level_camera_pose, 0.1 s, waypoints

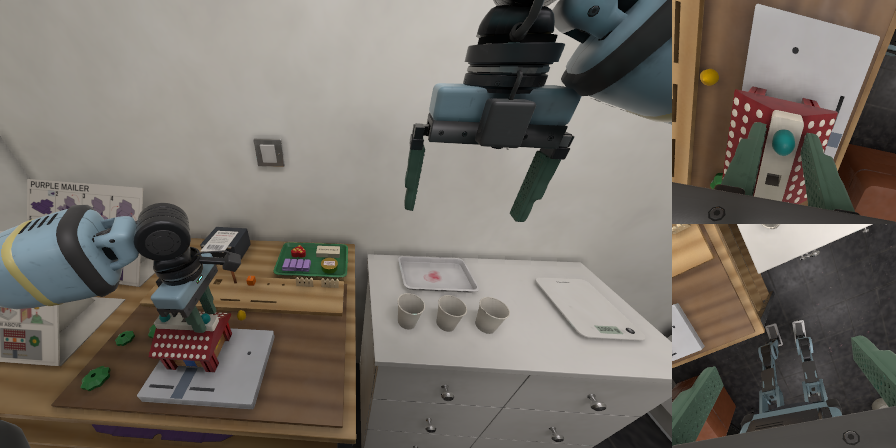R 150 139 259, 0 100 0, 98 0 -21, 110. L -262 426 317, 1 100 0, -6 0 -100, 32. Base. Camera 580, 0 54 84, 100 0 0
R537535315500600500598500479110 L434606329501600500494500400032 B500500500

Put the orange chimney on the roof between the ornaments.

L434595332500600500494500400032
